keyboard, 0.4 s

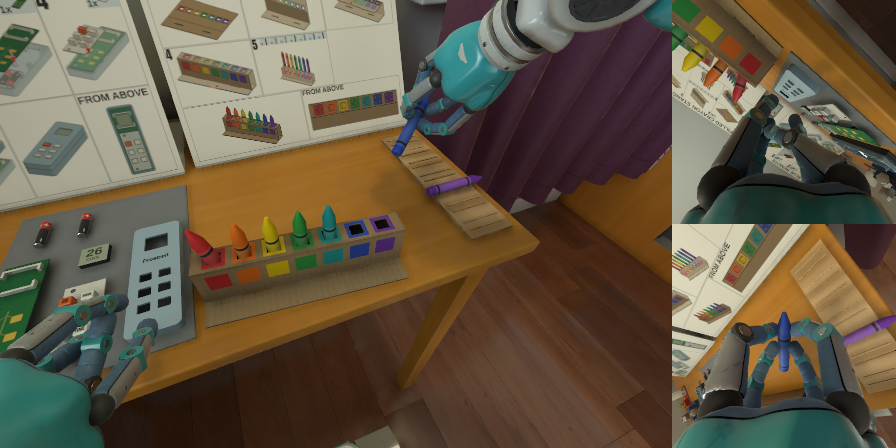R 114 188 385, -34 78 53, 29 62 -73, 18, tips 0 -16 123, 17 0 123, 0 16 123, -15 0 122. L -179 240 97, -9 56 83, 6 83 -55, 0, tips 0 -22 111, 18 0 130, 0 -25 130, -17 0 131. Base. Head -20 47. Camera 314, 0 73 68, 100 0 0

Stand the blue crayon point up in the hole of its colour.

R> a38 r21 s71 i29 q28 x15 middle 1 0 0
